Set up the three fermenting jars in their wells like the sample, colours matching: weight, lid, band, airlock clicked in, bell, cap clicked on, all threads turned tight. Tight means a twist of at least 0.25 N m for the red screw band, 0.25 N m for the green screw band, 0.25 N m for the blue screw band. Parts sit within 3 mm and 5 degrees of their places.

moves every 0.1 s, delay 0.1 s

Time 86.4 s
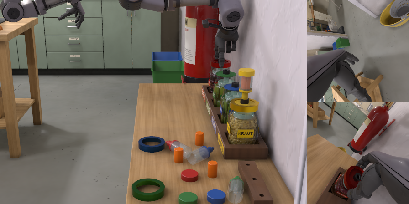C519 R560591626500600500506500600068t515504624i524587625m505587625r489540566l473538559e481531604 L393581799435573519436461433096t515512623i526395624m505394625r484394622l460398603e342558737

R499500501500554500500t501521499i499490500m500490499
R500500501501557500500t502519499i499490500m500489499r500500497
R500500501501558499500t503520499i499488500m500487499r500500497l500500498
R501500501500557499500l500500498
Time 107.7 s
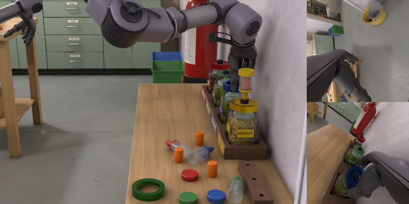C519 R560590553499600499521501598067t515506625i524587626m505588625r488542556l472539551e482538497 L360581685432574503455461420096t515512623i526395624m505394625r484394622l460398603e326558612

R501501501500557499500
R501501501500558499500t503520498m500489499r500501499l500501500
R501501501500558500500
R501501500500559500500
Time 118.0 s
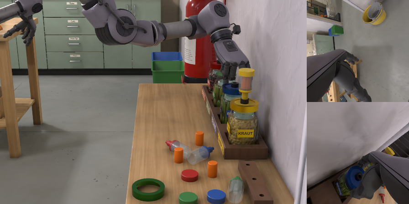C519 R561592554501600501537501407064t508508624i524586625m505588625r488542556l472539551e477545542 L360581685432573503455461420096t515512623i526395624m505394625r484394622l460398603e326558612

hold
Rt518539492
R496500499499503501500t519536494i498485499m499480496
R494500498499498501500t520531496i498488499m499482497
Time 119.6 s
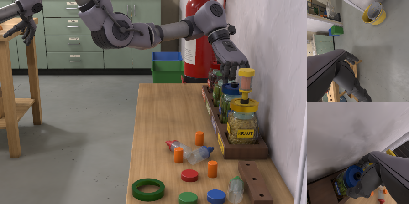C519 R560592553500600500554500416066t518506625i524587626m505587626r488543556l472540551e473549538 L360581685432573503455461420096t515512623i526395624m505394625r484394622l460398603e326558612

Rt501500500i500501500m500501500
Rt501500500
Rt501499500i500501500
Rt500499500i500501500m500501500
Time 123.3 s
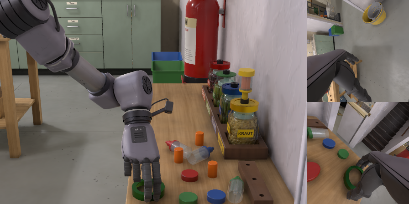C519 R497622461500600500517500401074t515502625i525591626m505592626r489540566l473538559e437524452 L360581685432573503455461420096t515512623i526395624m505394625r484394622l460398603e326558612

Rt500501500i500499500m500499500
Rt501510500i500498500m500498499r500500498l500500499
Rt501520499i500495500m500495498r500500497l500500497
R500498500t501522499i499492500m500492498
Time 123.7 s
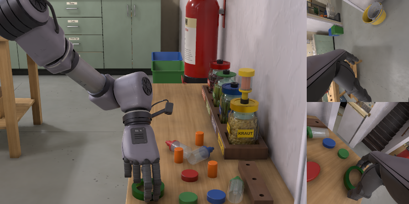C519 R497622460500600500517500401069t515504625i524588626m505588626r489540566l473538559e437524452 L360581685432573503455461420096t515512623i526395624m505394625r484394622l460398603e326558612

R500489500500499500500t501521499i499488500m500489499r500500497
R502478503500496500500m500488499r500500497l500500498
R509471518499483500500l500500498
R517471537499470501500r500500497l500500498
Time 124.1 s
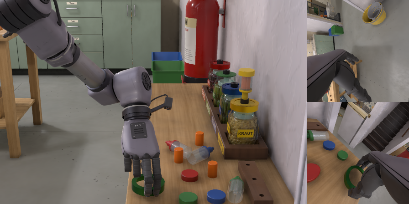C519 R498618461500600500519500402066t515506625i524587626m505588625r489540562l473538556e440518449 L360581685432573503455461420096t515512623i526395624m505394625r484394622l460398603e326558612

R522474550500464501500t502522498l500501498
R526476555501464500500r500501497l500501498
R527478558501465500500
R526480557501468500500r500501498l500501498
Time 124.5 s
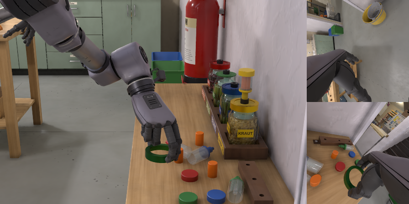C519 R505608476500600499557500418066t515506625i524587626m505587625r489540559l473538553e445514447 L360581685432573503455461420096t515512623i526395624m505394625r484394622l460398603e326558612

R527480559501468500500
R526480557500470500500
R527480559500469500500r500502499l500501499
R526481557501470500500
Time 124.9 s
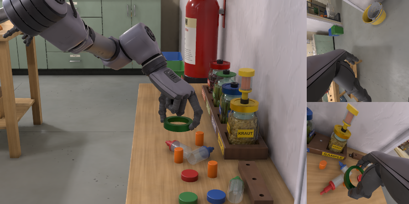C519 R517598504499600499591500458066t515506625i524587626m505587625r488541557l472540551e446524453 L360581684432573503455461420096t515512623i526395624m505394625r484394622l460398603e326558612

R527480558501470499500
R527480558501470499500
R527481559500468500500
R528482559500468500500
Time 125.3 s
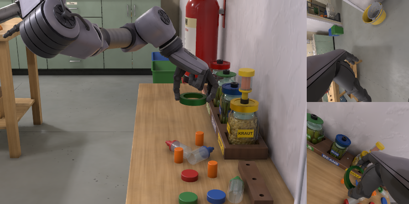C519 R528590528500600500600500499066t515506625i524587626m505587625r488543556l472540551e450537465 L360581685432573503455461420096t515512623i526395624m505394625r484394622l460398603e326558612

R527484558500468499500
R527486558501468499500
R529488559501466499500
R530490559500465500500
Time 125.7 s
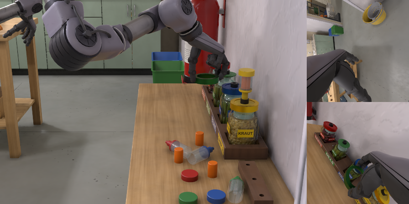C519 R540583552500600500590500544066t515506625i524587626m505587625r488543556l472540551e459548486 L360581685432573503455461420096t515512623i526395624m505394625r484394622l460398603e326558612

R530495557500464499500
R529499555500463499500
R526504547500464499500
R522508539500466500500
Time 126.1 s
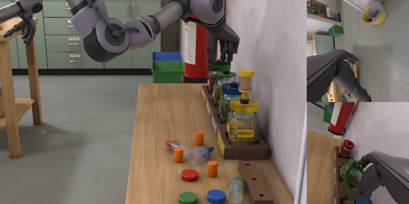C519 R552581577500600500556500583066t515506625i524587626m505587625r488543556l472540551e473549513 L360581685432573503455461420096t515512623i526395624m505394625r484394622l460398603e326558612

R515510527500473500500
R509508516500482499500
R504506506500491499500
hold
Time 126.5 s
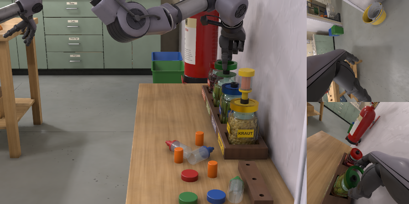C519 R559584589500600500520500598066t515506625i524587626m505587625r488543556l472540551e484541531 L360581685432573503455461420096t515512623i526395624m505394625r484394622l460398603e326558612

hold
hold
hold
R500507499500500501500
R500514499500500502500
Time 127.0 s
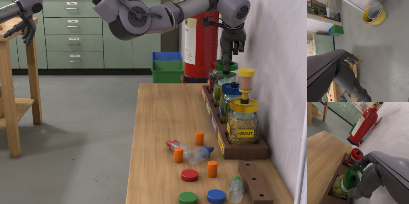C519 R559584590500600500518500598066t515506625i524587626m505587625r488543556l472540551e485541532 L360581685432573503455461420096t515512623i526395624m505394625r484394622l460398603e326558612

R500516500
R501512500500504500500t503521499
R500507500500521500500
R500503501500540500500
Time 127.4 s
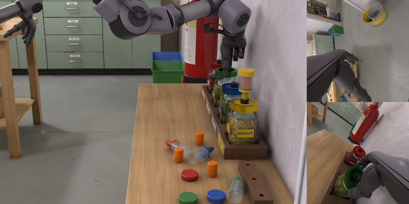C519 R560590590499600500519500598066t515506625i524587626m505587625r488543556l472540551e485541533 L360581685432573503455461420096t515512623i526395624m505394625r484394622l460398603e326558612

R499501500500550500500
R499501500500552500500
R499501500500553500500
R499501501500553500500
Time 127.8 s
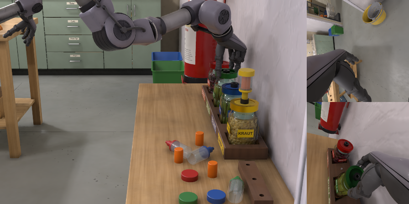C519 R560590590498600501575500567066t515506625i524587626m505587625r488543556l472540551e473549534 L360581685432573503455461420096t515512623i526395624m505394625r484394622l460398603e326558612

R499501501499553500500
R499501501499554500500
R500501501499554500500
R500501501499554500500
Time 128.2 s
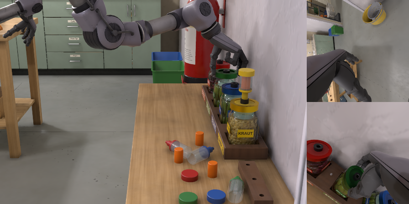C519 R560591590499600502600501498066t515506625i524587626m505587625r488543556l472540551e466550547 L360581685432573503455461420096t515512623i526395624m505394625r484394622l460398603e326558612

R499501501499554500500
R499501501499550500500
R499500500499531500500
R499500500500513500500
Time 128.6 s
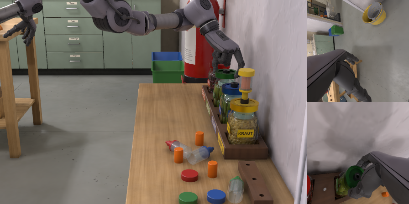C519 R560591590501600502572500430066t515506625i524587626m505587625r488543556l472540551e472539562 L360581684432573503455461420096t515512623i526395624m505394625r484394622l460398603e326558612

hold
hold
R500500501499500501500t501516499i499492500m500492499
R500500501498499502500t500505500i500497500m500497500
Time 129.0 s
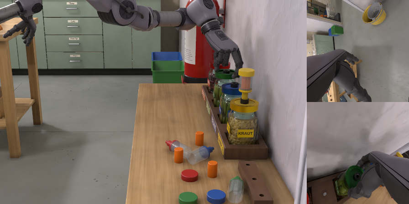C519 R560591590502600502564500423066t516506625i524587626m505587625r488543556l472540551e474537564 L360581684432573503455461420096t515512623i526395624m505394625r484394622l460398603e326558612

R500499501499497501500t500499500i500501500m500501500
R500500501500492500500
R499500500500476500500t500499500
R499500500500459500500t500499500i500501500m500501500
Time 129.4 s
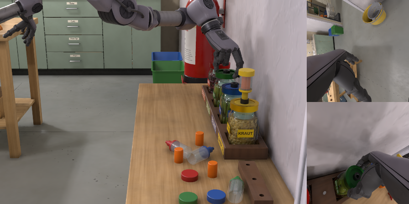C519 R560591590500600500566500425069t516505625i524589626m505589625r488543556l472540551e474537564 L360581685432574503455461420096t515512623i526395624m505394625r484394622l460398603e326558612

R499501500500450500500t500497500i500502500m500502500
R500500500500449500500t500496500i500504500m500504500
R500499500500448500500
R500500499500448500500i500501500
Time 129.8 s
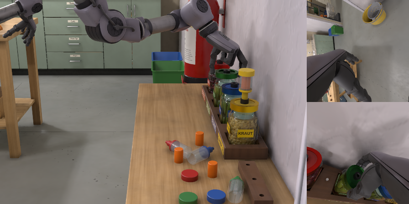C519 R560591590500600500598500482075t516502625i525592626m505592625r488543556l472540551e466548551 L360581685432573503455461420096t515512623i526395624m505394625r484394622l460398603e326558612

R500500499501448500500r500498504l500498504
R500500500501448500500r500499505l501497505
R500500500501449500500r500499505l501498506
R500500500500449501500t499500500r500499506l500499505
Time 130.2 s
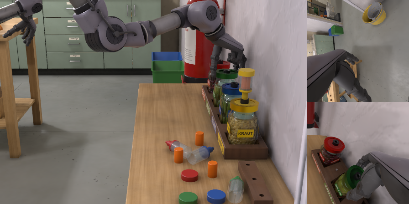C519 R559591590500600499584500554078t516500625i525593626m505594625r488542559l473538554e469551537 L360581684432574503455461420096t515512623i526395624m505394625r484394622l460398603e326558612

R500499499500449501500
R501499499501452501500r500499504l500500502
R501499499501469501500l500500501
R500499500501487501500l500500501
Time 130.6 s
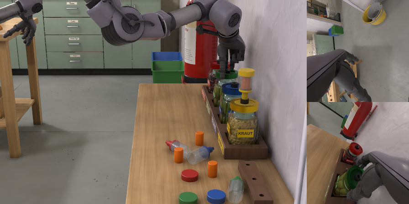C519 R559591590501600499536501593078t515500625i525593626m505594625r489541564l473537558e482543532 L360581685432574503455461420096t515512623i526395624m505394625r484394622l460398603e326558612

hold
hold
Ri500499500m500498500
R500500500500501500500t500504500i500495500m500495500
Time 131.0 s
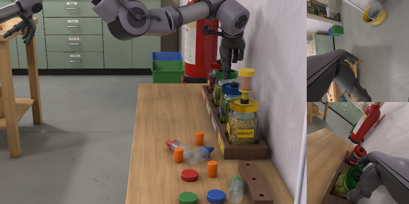C519 R559591590500600500517500599078t515500625i525593626m505594625r489540566l473538559e484541533 L360581685432573503455461420096t515512623i526395624m505394625r484394622l460398603e326558612

Rt500508500i499492500m500492500
R500500500500505500500t500510500i499490500m500490500
R500501500500521501500t500506500i500495500m500494500
R500501499500539500500t501506500i500499500m500497499l500500499
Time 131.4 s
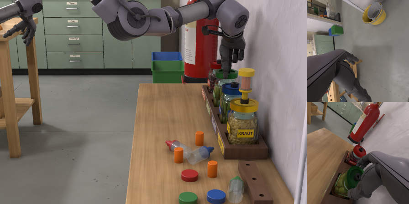C519 R559591590500600500520500598068t515504625i524587625m505588626r489540566l473538559e484542533 L360581685432573503455461420096t515512623i526395624m505394625r484394622l460398603e326558612

R500501499500550500500t501514500i500495500m500494499r500500497l500500497
R500501500500553500500t501520499i499491500m500490498
R500501501500553500500m500489499r500500497
R500501501499553500500t502520499i499488500m500487499r500500497l500500498
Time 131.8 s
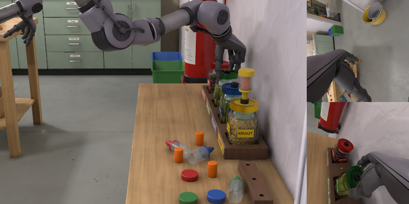C519 R560591590499600500575500566066t514506625i524587625m505589625r489540564l473538557e472550534 L360581684432573503455461420096t515512623i526395624m505394625r484394622l460398603e326558612

R500501500499553500500l500500498
R499501500499553500500r500500497l500500498
R499501500499553500500m500487498r500501497l500500498
R499501500499552500500
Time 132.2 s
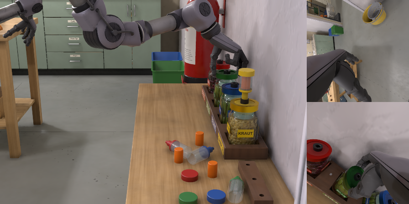C519 R560591590500600501600500506066t515507625i524587626m505588625r489540561l473538555e466550548 L360581685432573503455461420096t515512623i526395624m505394625r484394622l460398603e326558612

R499501500499552501500r500501497l500501498
R499501500499550501500
R498500500499531501500
R498500500499512501500r500501499l500501499
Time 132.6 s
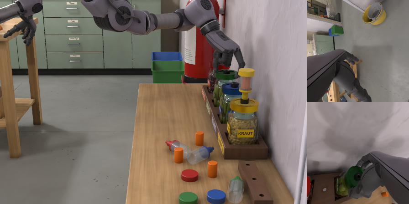C519 R560591590501600501571500430066t515506625i524586626m505588625r488542557l473538553e473539563 L361581685432573503455461420096t515512623i526395624m505394625r484394622l460398603e326558612

hold
hold
Rt500515499i499492500m500491499l500501499
R499501501500499501500t500505500i500497500m500497500l500500499
R499501501500497501500t500499500i500501500m500501500l500499500
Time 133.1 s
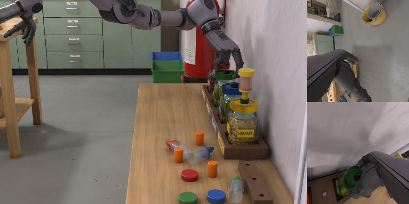C519 R560591590501600500564500423066t515506625i524586626m505588625r488542556l472539551e475535565 L360581685432574503455461420096t515512623i526395624m505394625r484394622l460398603e326558612

R498500500500492501500l500499501
R498501500500476500500t500499500
R499501500500459500500t500499500i500500501m500501500
R499501500500450500500t500497500i500502500m500502500
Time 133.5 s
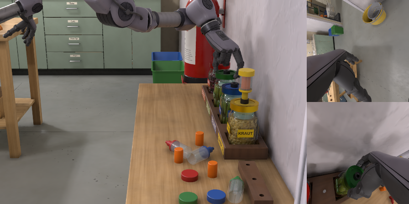C519 R560591590500600500575500434070t516505625i524589626m505590625r488542556l473539552e472540562 L361581685432574503455461420096t515512623i526395624m505394625r484394622l460398603e326558612

R500500500500448500500t500496500i500503500m500505500r500499503l500500502
R499500501500448500500i500504500r500498506l500499505
R500499500500448500500i500502500m500502500r500497507
R500499499501449500500t500499500r500499506l500499505
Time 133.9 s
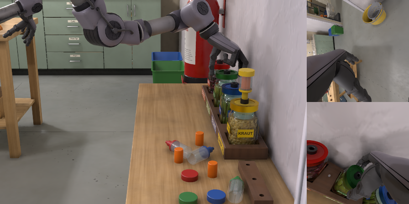C519 R559592590500600499600500501077t516501625i525593626m505594625r488541559l473538554e466550547 L360581685432574503455461420096t515512623i526395624m505394625r484394622l460398603e326558612

R501499499501449500500m500499500r500500504
R500500499501449500500
R500500500501449501500r500500502l500500501
R500499500500449501500
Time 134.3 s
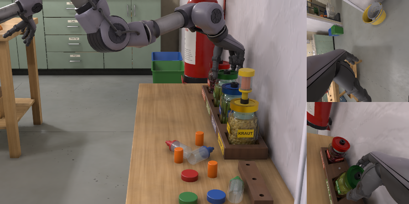C519 R559591590501600499573500568079t515500625i525594626m505594625r489540565l473537559e472550534 L360581684432574503455461420096t515512623i526395624m505394625r484394622l460398603e326558612

R501499500501452501500
R501499500501469501500
R500499499501488501500
R499500499
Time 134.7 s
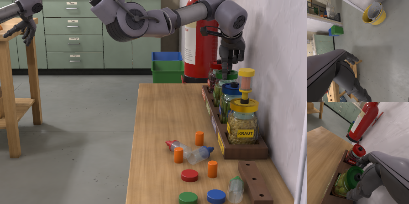C519 R560591590501600500519500598079t515500625i525594626m505594625r489540566l473537559e484542533 L361581685432574503455461420096t515512623i526395624m505394625r484394622l460398603e326558612

hold
Rm500498500
Rt500504500i500496500m500495500
Rt500508500i499493500m500492500
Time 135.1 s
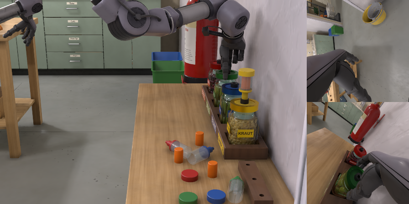C519 R559591590500600500518500598078t515500625i525594626m505594625r489540566l473537559e484541533 L360581685432573503455461420096t515512623i526395624m505394625r484394622l460398603e326558612

R500500500500501500500t500510500i499490500m500490500
R500500500500504500500t499506500i499490500m500501500
R500501500500521500500t500503500i500501500m500498500
R501501500499540500500t501512500i500499500m500494499r500500497l500500498
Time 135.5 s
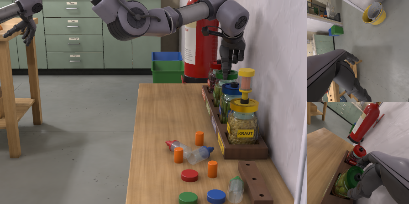C519 R559591590500600500520500598068t515504625i524587626m505588626r489540566l473537559e484542533 L360581685432573503455461420096t515512623i526395624m505394625r484394622l460398603e326558612

R500501500500550500500t502520499i500494500m500489499
R500501501500553500500i499491500r500500497l500500497
R500501500500553500500t501520499i499489500m500487499r500500497
R500501500499553500500m500486498r500500497l500500498
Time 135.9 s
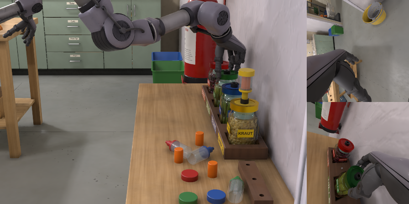C519 R559591590500600500567500574067t515507625i524588626m505589625r489540564l473537558e472550534 L360581685432573503455461420096t515512623i526395624m505394625r484394622l460398603e326558612

R500501500499552500500r500500497l500500498
R500501501499554500500t502520498r500500497l500500498
R499501501499552500500
R499501500499553500500m500487498r500501497l500501498
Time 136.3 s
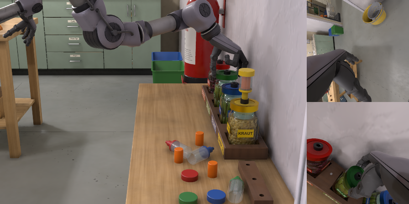C519 R560592590499600501600501497066t515507625i524588626m505589625r489540560l473538555e466550548 L360581685432573503455461420096t515512623i526395624m505394625r484394622l460398603e326558612

R499501500499554500500
R499501500499549501500
R499500500499532501500r500501499l500501498
hold
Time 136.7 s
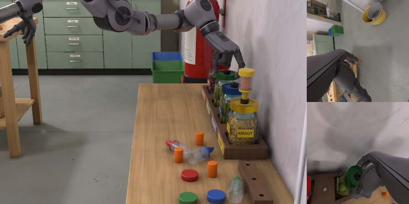C519 R560592590501600501572500430066t515507624i524588626m505589625r488541557l473538553e473539563 L360581685432573503455461420096t515512623i526395624m505394625r484394622l460398603e326558612

R498500500499502501500
hold
hold
R499500500t501515499i499492500m500490499r500501500l500501500
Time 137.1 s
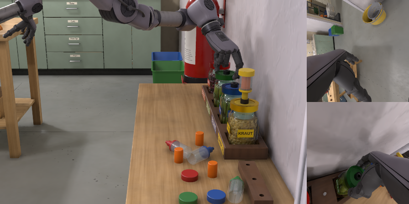C519 R560592590501600500564500423066t516507624i524588626m505588625r488542556l472539551e475535565 L360581685432574503455461420096t515512623i526395624m505394625r484394622l460398603e326558612

R499500500500499501500t500505500i500497500m500497500
R499500500500497501500t500499500i500501500m500501500r500499500l500499500
R499500500500492500500r500499500l500499500
R499501500500476500500t500499500i500501500m500501500
R499501500500459500500
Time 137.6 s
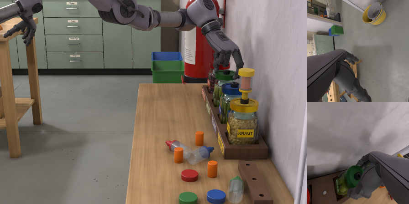C519 R560592590500600500566500425069t516505624i524589626m505590625r488542556l472539551e474537564 L360581685432574503455461420096t515512623i526395624m505394625r484394622l460398603e326558612

R499500500500450500500t500497500i500502500m500503500
R500499500500449500500t499495500i500505500m500505500r500499503l500499502
R500500500500449500500m500504500r500499505l500499505
R500500500501449500500m500501500r500498506
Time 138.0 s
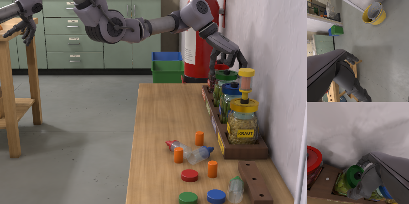C519 R560592590500600500598500483075t516503625i525592626m505593625r488541557l473539551e466549551 L360581685432573503455461420096t515512623i526395624m505394625r484394622l460398603e326558612

R500500500501449500500i500499500r500499506l500499505
R500499499501449500500r500500505l500500504
R500500499500449500500l500500503
R500500500500448501500
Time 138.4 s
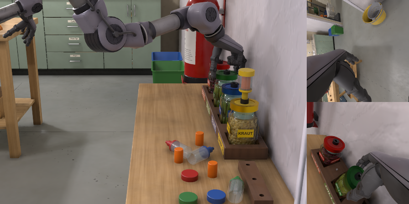C519 R559592590500600499589500545080t515500624i525594626m505595625r489540563l473537557e469551537 L360581685432574503455461420096t515512623i526395624m505394625r484394622l460398603e326558612

R501499500501448501500
R501499500501452501500
R500499499501469501500
R500499500501488501500
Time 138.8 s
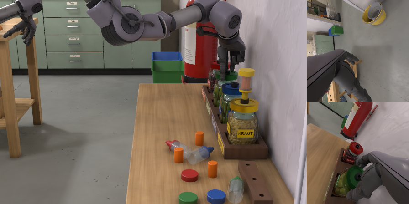C519 R559592590501600499536500593079t515500624i525594626m505594625r489540566l473538559e482543532 L360581685432574503455461420096t515512623i526395624m505394625r484394622l460398603e326558612

hold
hold
Rt500501500i500499500m500498500
Rt500505500i500496500m500495500
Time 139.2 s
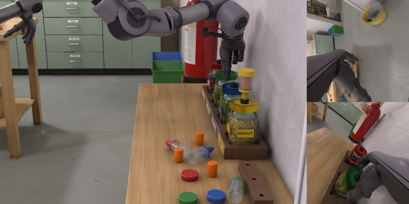C519 R559592590501600500518500598079t515500624i525594626m505594625r489540566l473538559e484541533 L360581685432573503455461420096t515512623i526395624m505394625r484394622l460398603e326558612

Rt500508500i499492500m500492500
R500500500500504500500t500511500i499490500m500490500
R500500500500521500500t500499500i499490500m500490500
R500501501500540500500t501518500i500494500m500492499r500500499l500500499
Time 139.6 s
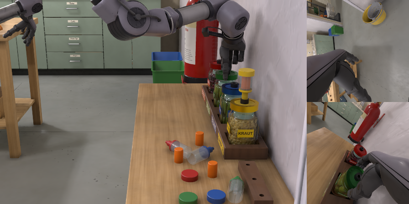C519 R559592590500600500520500598068t515504624i524587626m505588625r489540566l473538559e484542533 L360581685432573503455461420096t515512623i526395624m505394625r484394622l460398603e326558612

R499501500500550500500t503538495i499486500m500484497r500500497l500500497
R499501500500552500500t505554486i499480497m500478494
R500501501500553500500t505550487i498478497m500476494r500500497
R500501501500554500500t505550486i498475496m500473493r500500497l500500498
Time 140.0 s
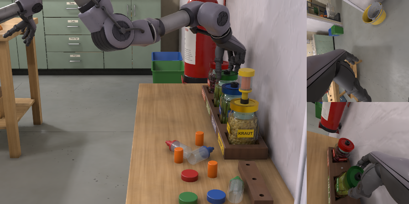C519 R559592590500600500574500567065t514507625i524587626m505588625r489540563l473538557e472550534 L360581684432573503455461420096t515512623i526395624m505394625r484394622l460398603e326558612

R500500501500553500500t505549486i498474497m500472493l500500498
R500500500499554500500r500500497l500500498
R500500500499553500500r500501497l500501498
R500500500499552500500
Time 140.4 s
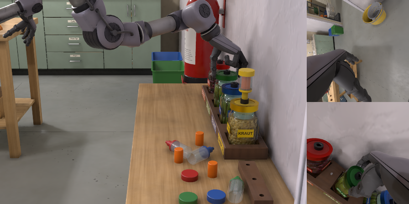C519 R560592590499600501600501506064t514508625i524587626m505589625r489540560l473538555e466550548 L360581685432573503455461420096t515512623i526395624m505394625r484394622l460398603e326558612

R500500500499553500500t505547487i498475497m500473494r500501498l500501498
R499500500499550500500t505545488i498476497m500474494r500501498l500501498
R498499499499534500500t506544489i498477497m500474494
Rt516541491i498479498m500474494r500501499l500501499
